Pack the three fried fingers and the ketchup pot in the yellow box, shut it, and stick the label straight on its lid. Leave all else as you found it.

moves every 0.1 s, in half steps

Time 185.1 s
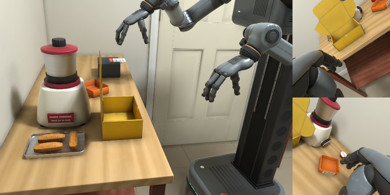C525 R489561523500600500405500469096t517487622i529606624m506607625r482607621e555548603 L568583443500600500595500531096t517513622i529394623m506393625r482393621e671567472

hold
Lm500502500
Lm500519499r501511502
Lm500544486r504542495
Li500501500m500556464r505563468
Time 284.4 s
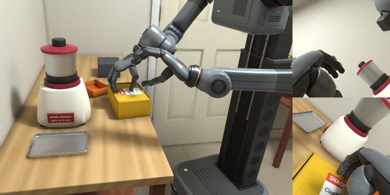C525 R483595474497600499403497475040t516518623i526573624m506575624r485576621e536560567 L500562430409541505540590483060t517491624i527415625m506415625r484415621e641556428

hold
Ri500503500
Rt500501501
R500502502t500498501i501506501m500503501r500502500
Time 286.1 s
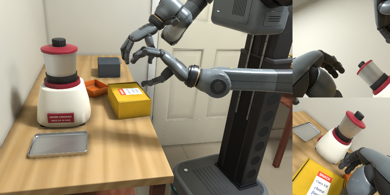C525 R497568480497600499403497477070t517503624i527590625m506590625r484589621e535559567 L500562430409541505540590483060t517491624i527415625m506415625r484415621e641556428

R492512517496500498500t500507500i499492500m500495500r501492500
R482526536492500497500t500510500i500495500m500495500r500496500
R471544559487502494500i500495500m500495500r500496500
R466554575483502494500t500503500i500496500m500495500r500496500e534514594
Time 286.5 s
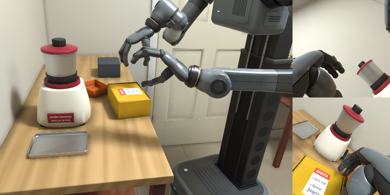C525 R493574487499600494403498478056t517511624i527584625m506585625r484584621e539562577 L500562429409541505540590483060t517491624i527415625m506415625r484415621e641556428

R463560582483502494500t500498500i500499500m500499500
R463562580483502494500t500503500i500498500m500499500
R466566569485504494500t500501500m500498500
R474568551488504497500m500499500
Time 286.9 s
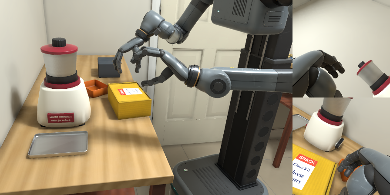C525 R485587503504598481402500480052t517513624i527581625m506582625r484580621e548563596 L500562430409541505540590483060t517491624i527415625m506415625r484415621e641556428

R485570525494502497500t500505500i500496500m500497500
R496566502496500500500t500501500i500499500m500499500
R502546486t500505500i500497500m500498500
R505526476t500498500i500501500m500501500
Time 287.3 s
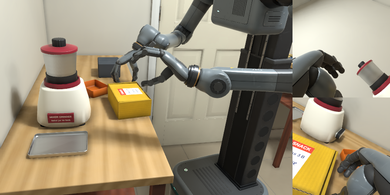C525 R483600505505597478402500480047t517515624i526579625m506580625r484580621e553564598 L500562430409541505540590483060t517491624i527415625m506415625r484415621e641556428

R510510467500506500500m500501500
R513502457500510500500m500501500e494508461
R513498451502512500500i500501500
R514500449502512500500
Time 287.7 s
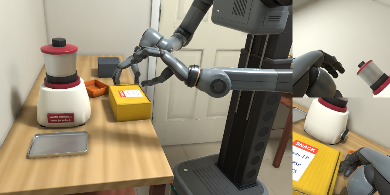C525 R486602497503597478401500486050t517514624i526579625m506581625r484580621e552566590 L500562430409541505540590483060t517491624i527415625m506415625r484415621e641555428

R514500449500512500500
R510500449500512500500
R508500449500510500500t500500499
R506500448500508500500
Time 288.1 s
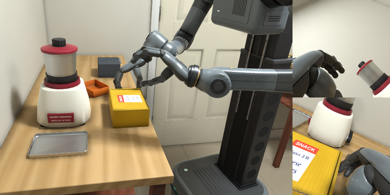C525 R488602485502598478400500495050t517513624i527580625m506581625r484580621e552568578 L500562430409541505540590483060t517491624i527415625m506415625r484415621e641555428

R504500448500506500500e487496454
R502500448500504500500e474490463
R501500454e465484472
R500500462500502500500e466482478
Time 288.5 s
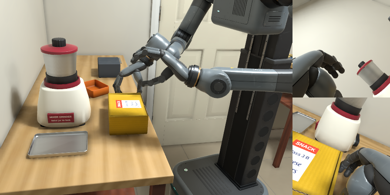C525 R489602474501598478400500498050t517513623i527580625m506581625r484580621e547566570 L500562430409541505540590483060t517491624i527415625m506415625r484415621e641556428

R498500478t500500501e479488488
Re492496497
hold
hold
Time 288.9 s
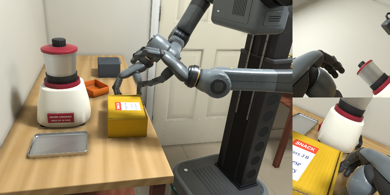C525 R488602471501598478400500499050t516513624i527580625m506581625r484580621e544564568 L500562430409541505540590483060t517491624i527415625m506415625r484415621e641556428

hold
hold
R500500502
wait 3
R500488514t500494500i501506500m500505500r499506500
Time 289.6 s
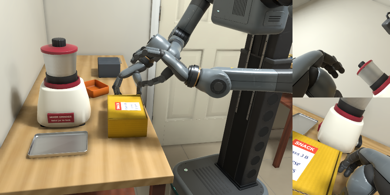C525 R488602472501598478400500499050t516513624i527580625m506581625r484580621e544565568 L500562430409541505540590483060t517491624i527415625m506415625r484415621e641555428

R503474526t500490500i501510500m500509500r499510500
R512456536502500500500
R522440539508500501500m500505500
R534428538512500501500
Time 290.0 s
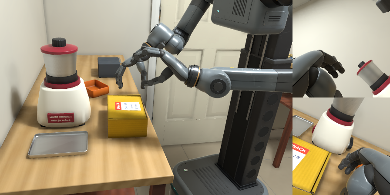C525 R492591480500598481400500499069t516504624i527589625m506589625r484590621e545565573 L500562430409541505540590483060t517491624i527415625m506415625r484415621e641555428

R542420535514500500500e494498503
R545418533516500500500e489494495
R543422533516500500500e487494489
R533438526514500500500
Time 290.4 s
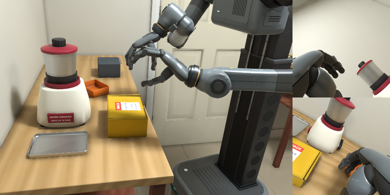C525 R501575488500600491400500499070t516503624i527589625m506590625r484590621e544565573 L500562430409541505540590483060t517491624i527415625m506415625r484415621e641556428

R524458517510500499500
R513478507
hold
hold
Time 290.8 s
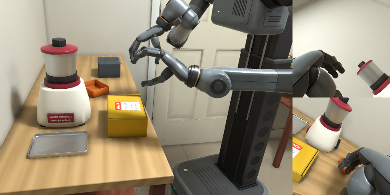C525 R503571489500600494400500499070t516503624i527589625m506590625r484590621e543564572 L500562430409541505540590483060t517491624i527415625m506415625r484415621e641556428

hold
hold
hold
hold
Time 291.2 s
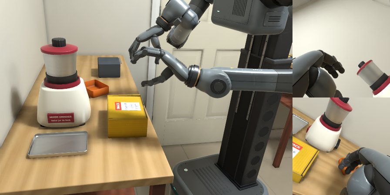C525 R503571489500600495400500499070t516503624i527589625m506590625r484590621e543564572 L500562430409541505540590483060t517491624i527415625m506415625r484415621e641556428

hold
hold
hold
hold
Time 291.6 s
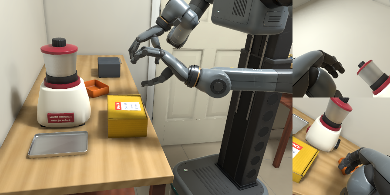C525 R503571489500600495400500499070t516503624i527589625m506590625r484590621e543564572 L500562430409541505540590483060t517491624i527415625m506415625r484415621e641556428

done
